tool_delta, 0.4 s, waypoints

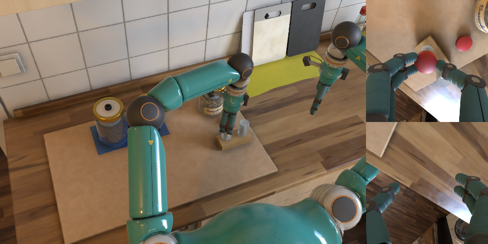R 434 821 779, 0 100 0, 47 0 88, 93, tips 0 -56 146, 12 54 146, -12 55 146. L 165 907 741, -2 100 -5, 33 6 94, 28, tips 0 22 144, 12 -23 146, -12 -22 146. Base. Camera 1021, 2 77 64, 100 -2 0

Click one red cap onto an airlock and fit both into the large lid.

R500500500500500500501i500501500m500500500 L503499484500500500485t500467483i500529488m500527488 B500500500
